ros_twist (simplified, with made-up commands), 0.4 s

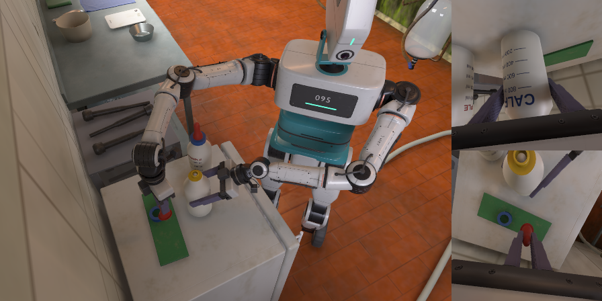R 581 -386 1040, 1 0 -100, 55 84 0, 17. L 449 -344 956, 31 -81 -50, 93 36 0, 91. Base. Camera 1002 -19 1942, -60 -22 -77, -33 94 -1

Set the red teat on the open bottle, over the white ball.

right_twist: {linear: {x: -0.168, y: 0.066, z: 0.160}, angular: {x: 0.02, y: -0.01, z: 0.07}}
right_gripper: {position: 0.017}
left_twist: {linear: {x: 0.000, y: 0.000, z: 0.000}, angular: {x: 0.00, y: 0.00, z: 0.00}}
left_gripper: {position: 0.082}
cmd_vel: {linear: {x: 0.000, y: 0.000}, angular: {z: 0.000}}
